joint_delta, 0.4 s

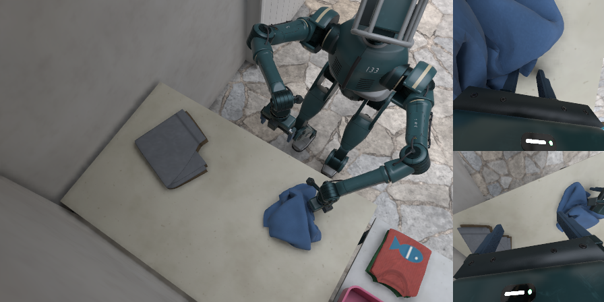R joints 116 19 -98 74 -67 98 -125, 505 -82 284, 0 0 -100, 0 100 0, 110. L joints 99 27 -125 72 -71 64 -78, 561 207 19, 1 0 -100, -90 43 0, 35. Torso joints 339. Base. Camera 1043 190 1498, -27 -27 -92, -65 76 -4

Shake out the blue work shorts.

R500499500499500500499500 L496499499498499499499501
